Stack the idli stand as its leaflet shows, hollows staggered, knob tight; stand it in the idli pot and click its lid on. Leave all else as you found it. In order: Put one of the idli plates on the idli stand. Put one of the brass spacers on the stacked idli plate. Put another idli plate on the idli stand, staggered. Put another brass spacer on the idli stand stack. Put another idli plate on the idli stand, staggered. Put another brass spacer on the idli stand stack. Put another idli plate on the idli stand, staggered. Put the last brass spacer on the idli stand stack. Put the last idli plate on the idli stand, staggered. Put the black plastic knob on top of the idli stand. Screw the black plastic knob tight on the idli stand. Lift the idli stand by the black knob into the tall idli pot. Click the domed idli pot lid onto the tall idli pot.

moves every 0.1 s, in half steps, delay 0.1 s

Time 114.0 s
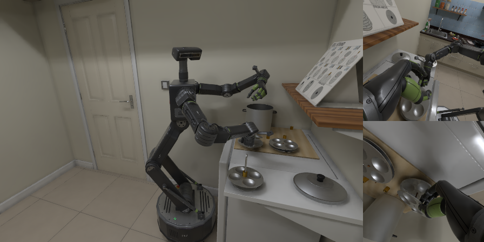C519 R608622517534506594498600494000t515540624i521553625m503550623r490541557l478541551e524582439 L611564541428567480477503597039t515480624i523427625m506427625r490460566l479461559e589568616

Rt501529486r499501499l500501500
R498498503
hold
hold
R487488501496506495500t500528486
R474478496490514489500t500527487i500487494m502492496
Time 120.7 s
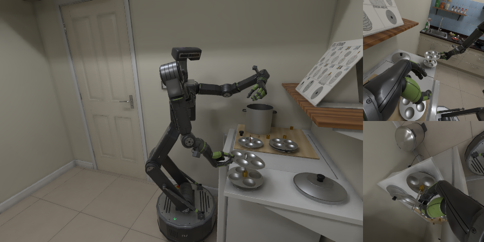C519 R555610434600494504506600502000t514540624i523552625m506552624r489543556l478542551e489515448 L611564541428567481477503597039t515480624i523427625m506427625r490460566l479461559e589567616

R498518503
R498542503
R499558502500502500500
R499560502
R498550503
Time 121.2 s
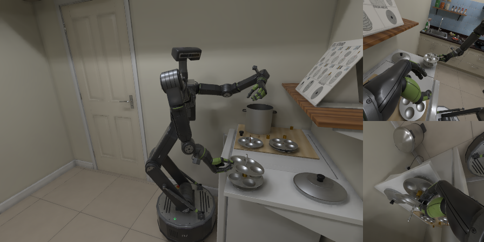C519 R555620434600494503506600502000t514540624i523552625m506552624r489543556l478542551e489523443 L611564541428567480476503597039t515480624i523427625m506427625r490460566l479461559e589567616

R498536503
R498516503
hold
hold
Rt502519492i499493497m500492496
Rt501507498i500498499m500497499
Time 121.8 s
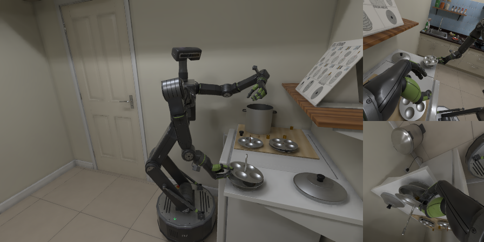C519 R555627434600494503506600502000t514540624i523552625m506552624r489543556l478542551e490531439 L611564541428567480477503597039t515480624i523427625m506427625r490460566l479461559e589568616

R497494501t500499500i500501500m500501500
R494494501t500497500i500503500m500503500
R490496501t500496499i499505500m500506500
R481498500t500492499i500510500m500510500r500498504l501498503
R462500500t500494500i500508500m500508501r500499504l500499503
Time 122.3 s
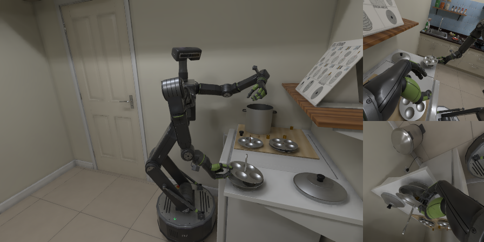C519 R554627434600494503506600502005t514536624i523556625m506556624r489543556l478542551e490530440 L611564541428567480477503597039t515480624i523427625m506427625r490460566l479461559e589568616

R445502501r500498507l500499504
R440500505497500501500m500501501l500499502
R446496511i501500500r500500504l501498504
R467494510r500500502
Rr500500502l501499503
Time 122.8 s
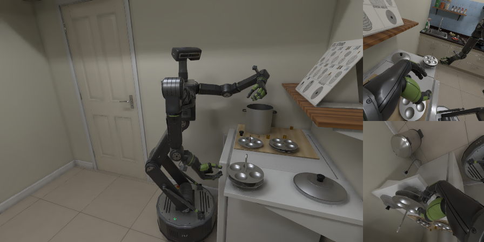C519 R540627434600495503505600501017t514531624i523563625m506563625r490541564l478539557e490529440 L611564541428567480477503597039t515480624i523427625m506427625r490460566l479461559e589568616

Rr500500502
R499498502l500500502
hold
B500499494
Rl501500500 B500497482
